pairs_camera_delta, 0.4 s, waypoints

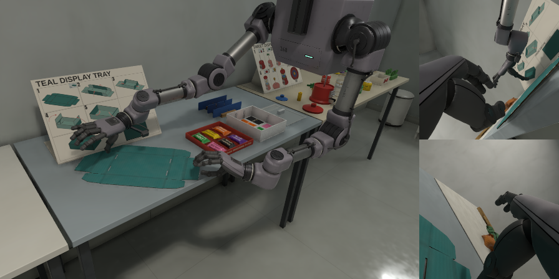R -392 41 987, -63 78 1, -19 -13 -97, 96, tips 15 -38 107, 29 132 104, 5 133 105, -19 133 102, -45 125 82. L -26 105 996, -91 41 11, 42 87 25, 34, tips 28 -35 120, 24 -85 126, 5 -84 125, -14 -85 122, -36 -86 109. Base. Camera 1378, 6 -87 -49

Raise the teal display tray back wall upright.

R: position x=+74 y=+37 z=-59 rotation rx=-4.8 ry=-2.4 rz=-1.6 thumb thumb_x=+0 thumb_y=+0 thumb_z=+0 index index_x=-1 index_y=+0 index_z=+1 middle middle_x=+0 middle_y=+0 middle_z=+0 ring ring_x=+0 ring_y=+0 ring_z=+0 little little_x=+0 little_y=+0 little_z=+0 | L: position x=+14 y=+21 z=-3 rotation rx=+3.7 ry=+27.1 rz=-6.2 grip=+31 thumb thumb_x=-13 thumb_y=+29 thumb_z=+5 index index_x=+0 index_y=-2 index_z=+0 middle middle_x=+0 middle_y=-3 middle_z=+0 ring ring_x=+0 ring_y=-2 ring_z=+0 little little_x=+0 little_y=-1 little_z=+0 | base forward=+0 left=+0 turn_left=+0.1
